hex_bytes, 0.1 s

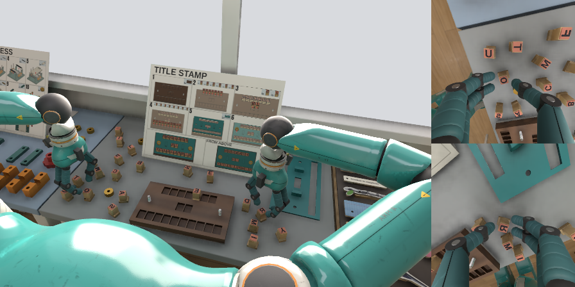R 136 605 499, 0 100 -1, 73 -1 -68, 27, tips 0 -23 146, 12 22 146, -12 22 146. L -357 589 559, -1 100 0, 48 0 88, 28, tips 0 23 145, 12 -22 146, -12 -22 147. Base. Camera 1451, 1 63 78, 100 -1 0

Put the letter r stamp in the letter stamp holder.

8047FD82B800800800D3C8008008008008008008007F2800800800800800800800C6F800800800800800800800800800800800800
